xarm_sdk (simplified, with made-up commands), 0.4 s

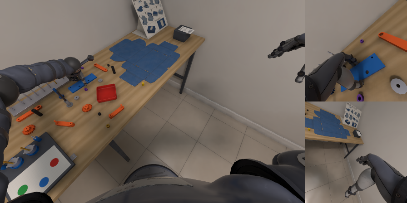R 379 -479 1128, 0 0 -100, 100 0 0, 96, tips 15 -12 123, 21 106 124, 4 106 125, -13 107 122, -28 104 102. L 724 359 815, 0 0 -100, -74 -67 0, 52, tips 15 -13 124, 24 -80 125, 6 -80 125, -10 -40 64, -21 -39 58. Base. Camera 120 -10 1396, 55 -8 -83, -14 -99 0
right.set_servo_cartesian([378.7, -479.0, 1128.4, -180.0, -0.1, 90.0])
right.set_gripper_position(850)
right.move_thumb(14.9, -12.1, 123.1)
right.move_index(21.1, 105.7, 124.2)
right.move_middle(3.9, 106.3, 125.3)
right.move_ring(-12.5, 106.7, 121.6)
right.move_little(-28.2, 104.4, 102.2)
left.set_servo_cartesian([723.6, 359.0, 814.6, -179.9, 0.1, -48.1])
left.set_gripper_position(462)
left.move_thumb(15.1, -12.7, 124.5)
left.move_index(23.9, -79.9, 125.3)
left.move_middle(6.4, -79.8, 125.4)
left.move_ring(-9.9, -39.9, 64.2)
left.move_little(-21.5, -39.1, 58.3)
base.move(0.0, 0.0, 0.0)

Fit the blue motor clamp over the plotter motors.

right.set_servo_cartesian([378.8, -478.9, 1128.4, -180.0, -0.1, 90.0])
right.move_thumb(14.9, -12.0, 123.1)
left.set_servo_cartesian([723.6, 358.8, 816.7, -179.9, 0.1, -48.1])
left.set_gripper_position(324)
left.move_thumb(16.1, -22.9, 123.7)
left.move_index(22.9, -73.9, 125.3)
left.move_middle(6.4, -72.8, 124.4)
left.move_ring(-9.8, -39.9, 59.7)
left.move_little(-20.5, -40.1, 55.3)
